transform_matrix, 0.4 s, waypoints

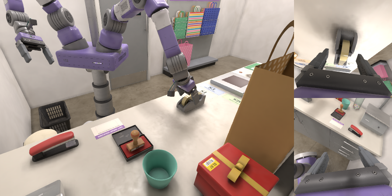R 380 -60 1134, 41 61 -68, 91 -18 38, 94. L 274 625 964, -35 35 -87, -70 -71 0, 88. Camera 951 550 1366, -83 -17 -54, -20 98 1
right matrix: -0.108 0.907 0.407 0.380 0.771 -0.181 0.610 -0.060 0.627 0.380 -0.680 1.134; gripper: 0.094
left matrix: 0.615 -0.704 -0.354 0.274 -0.613 -0.710 0.347 0.625 -0.496 0.003 -0.868 0.964; gripper: 0.088

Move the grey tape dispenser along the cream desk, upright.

right matrix: -0.108 0.907 0.407 0.380 0.771 -0.182 0.610 -0.060 0.627 0.380 -0.680 1.134
left matrix: 0.615 -0.704 -0.354 0.248 -0.613 -0.710 0.347 0.652 -0.496 0.003 -0.868 0.928; gripper: 0.072
